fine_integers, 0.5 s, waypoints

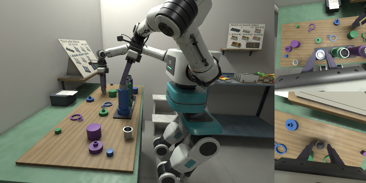R 602 -201 62, 0 0 -100, 4 -100 0, 62. L 413 117 207, 34 0 -94, 0 -100 0, 40. Base. Camera 337 800 394, 0 -94 -33, -100 -1 2
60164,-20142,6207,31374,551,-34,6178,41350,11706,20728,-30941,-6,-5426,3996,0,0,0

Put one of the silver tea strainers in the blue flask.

60178,-20146,6187,31376,550,-35,3078,41346,11708,20648,-30943,-11,-5428,5140,0,-1,-2
